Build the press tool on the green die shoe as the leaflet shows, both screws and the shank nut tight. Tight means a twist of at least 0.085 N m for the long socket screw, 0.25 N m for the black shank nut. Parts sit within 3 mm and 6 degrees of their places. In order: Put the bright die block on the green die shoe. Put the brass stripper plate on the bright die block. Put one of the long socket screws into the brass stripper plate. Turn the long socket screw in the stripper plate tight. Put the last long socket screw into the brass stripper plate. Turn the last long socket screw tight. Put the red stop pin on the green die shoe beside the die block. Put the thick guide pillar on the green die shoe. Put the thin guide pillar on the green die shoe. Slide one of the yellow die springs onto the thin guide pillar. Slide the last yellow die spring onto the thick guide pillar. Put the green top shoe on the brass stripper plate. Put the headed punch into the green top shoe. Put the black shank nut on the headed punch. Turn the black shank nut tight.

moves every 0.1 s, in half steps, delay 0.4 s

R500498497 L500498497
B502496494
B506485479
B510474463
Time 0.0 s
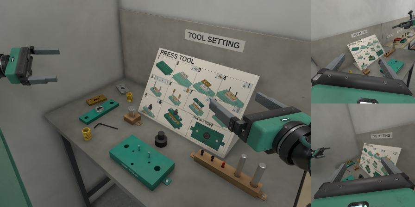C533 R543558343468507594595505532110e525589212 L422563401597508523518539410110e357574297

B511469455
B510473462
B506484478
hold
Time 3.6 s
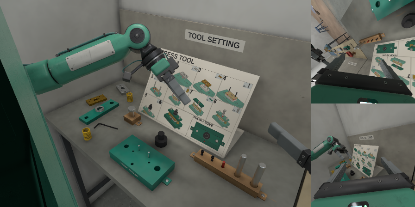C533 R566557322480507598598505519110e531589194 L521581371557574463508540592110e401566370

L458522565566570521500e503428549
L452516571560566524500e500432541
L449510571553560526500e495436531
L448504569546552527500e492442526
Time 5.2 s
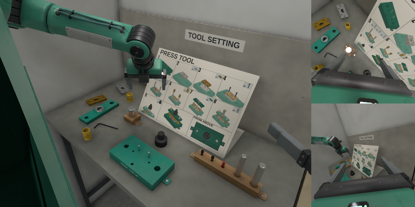C533 R566557322480507598598505519110e531589194 L491592413504591542600500492110e400520399

L495484509500498500500
L486468523500494500492
L473474552500488500500
L460494580500482500495
L453512593500478500500
L451524595500478500494
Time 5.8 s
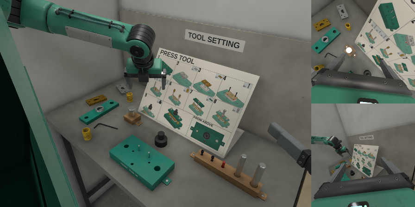C533 R566558322480507598598505519110e531589194 L491591414503591542600500492110e399519399

L451530595500478500500
L454534592500480500495
L456536590503480500500
L454538589503480500495
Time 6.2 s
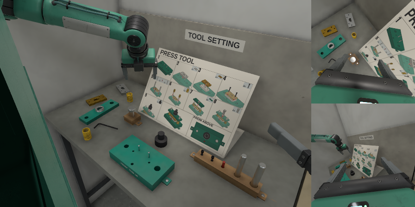C533 R566557322480507598598505519110e531589194 L483589429498591542600500505097e395514399

L456538587500480500500
L458538585500480500496
L462538577501482499500
L464540573501484499496
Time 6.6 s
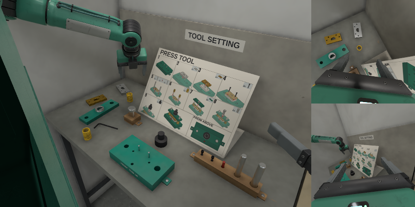C533 R566557322480507598598505519110e531589194 L473597450491591541598500520086e395515399

L466542567501484501500
L469544562501486501500e548534504
L474548550500488500500
L478548543501490499500
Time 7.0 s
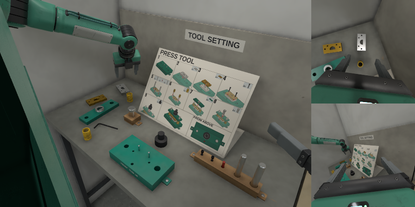C533 R566557322480507598598505519110e531589194 L465605467486591539594500533077e400521399

L488550527503494500500
L495546511501496501497
L499530501
L500510497
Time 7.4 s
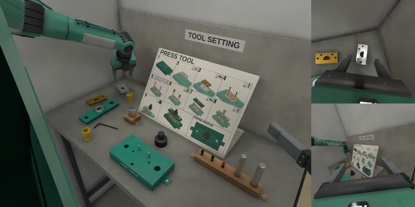C533 R566558322480507598598505519110e531590194 L456617483481591537590501544073e409528400

hold
hold
hold
hold
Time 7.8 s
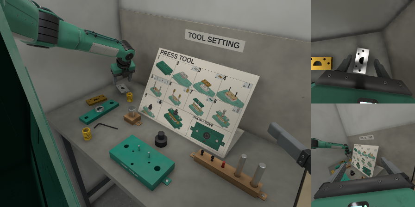C533 R566558322480507598598505519110e531590194 L454626487480591536588501548070e416534399

hold
hold
L501494496
L500492494
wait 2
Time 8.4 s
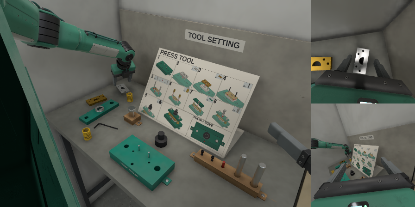C533 R566558322480507598598505519110e531590194 L454627487480591537588501547070e416534399

L500502497501500499497
L498520493
L497536489500502500493
L498542490
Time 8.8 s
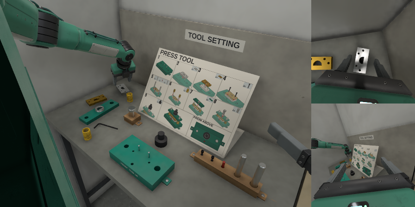C533 R566557322480507598598505519110e531590194 L455626486480591537588501547070e416534399

L498536496
L498520496
hold
hold
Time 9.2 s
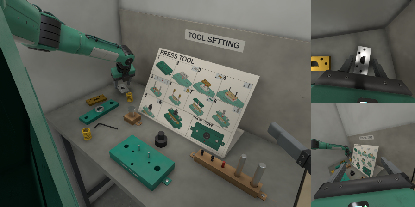C533 R566557322480507598598505519110e531590194 L454632485480591537588500547060e417536398

L500496497501500499471
hold
hold
hold
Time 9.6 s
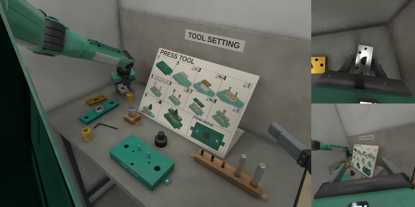C533 R566558322480507598598505519110e531590194 L454636485480591537589500547060e420539397

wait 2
L500474494500498500500
L500448489500492500500
L502426469500474500500
L508418439500456500500
